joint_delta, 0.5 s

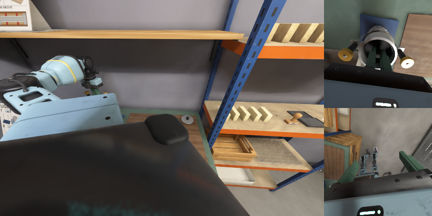R joints 146 43 -101 90 121 -108 49, 431 -259 483, 0 -1 -100, 0 -100 1, 110. L joints 98 131 -85 74 93 -92 -7, -30 797 228, 0 0 -100, 77 -64 0, 13. Torso joints 493. Base. Head 64 38. Camera 84 78 600, 34 71 -62, 90 -44 0

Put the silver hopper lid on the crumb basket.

L502500496500500503500517 B500500500 E500500
